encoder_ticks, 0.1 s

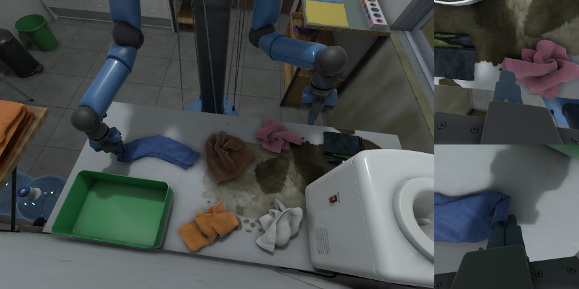R joints 9 19 66 1 -86 -41, 538 -282 806, -1 1 -100, 53 -85 -2, 6. L joints 35 -4 121 -2 -102 -46, 375 431 953, 18 18 -97, -15 -97 -20, 0. Torso joints 763. Base. Camera 823 145 1540, -45 -5 -89, -14 99 2
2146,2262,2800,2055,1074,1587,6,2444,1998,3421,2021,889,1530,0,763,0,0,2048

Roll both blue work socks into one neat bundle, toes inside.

2109,2221,2853,1984,1117,1632,0,2444,1998,3421,2021,889,1530,0,762,0,0,2048
